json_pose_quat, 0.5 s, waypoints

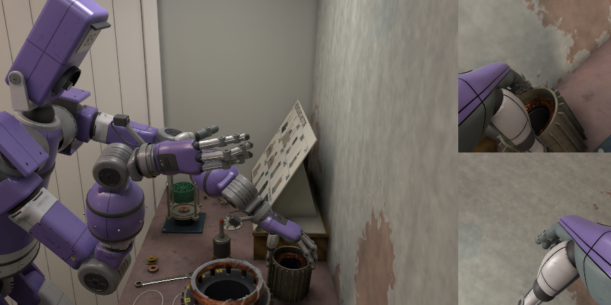R 546 -237 489, 83 53 17, 52 -85 10, 96, tips 15 -12 123, 21 106 124, 4 106 125, -13 107 122. L 696 -65 92, 17 -5 -98, -96 24 -17, 94, tips 13 8 124, 20 -101 125, 4 -100 126, -10 -98 122. Base. Camera 580 -1020 747, -4 94 -35, 100 4 0
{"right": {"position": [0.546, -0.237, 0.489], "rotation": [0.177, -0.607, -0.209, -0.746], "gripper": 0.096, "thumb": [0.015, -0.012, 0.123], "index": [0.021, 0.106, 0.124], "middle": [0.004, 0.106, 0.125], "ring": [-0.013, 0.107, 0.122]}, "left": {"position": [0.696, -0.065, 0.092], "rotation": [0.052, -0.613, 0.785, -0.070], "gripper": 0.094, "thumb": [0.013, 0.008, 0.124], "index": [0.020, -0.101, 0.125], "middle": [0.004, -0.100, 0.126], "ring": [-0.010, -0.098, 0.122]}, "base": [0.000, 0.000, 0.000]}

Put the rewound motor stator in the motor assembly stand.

{"right": {"position": [0.545, -0.237, 0.489], "rotation": [0.176, -0.606, -0.210, -0.746]}, "left": {"position": [0.694, -0.066, 0.086], "rotation": [0.054, -0.612, 0.786, -0.069], "gripper": 0.079, "thumb": [0.013, -0.038, 0.125], "index": [0.022, -0.073, 0.127], "middle": [0.004, -0.085, 0.125], "ring": [-0.013, -0.092, 0.123]}}
